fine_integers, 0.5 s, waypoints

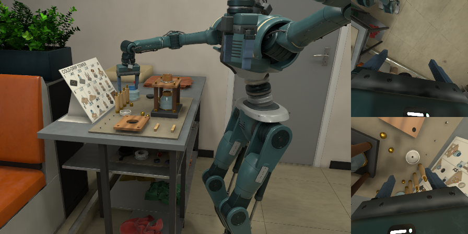R 529 -340 161, 4 -13 -99, 97 26 1, 80. L 290 420 413, 0 0 -100, 0 100 0, 110. Base. Camera 632 1150 534, -22 -91 -34, -97 23 2
52908,-33979,16069,18493,23995,-1180,8010,29038,41988,41254,-6,31412,9,11000,0,0,0

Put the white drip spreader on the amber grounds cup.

54773,-33966,6145,16797,25101,-1175,8010,29009,41978,41263,-6,31413,2,11000,5,13,0
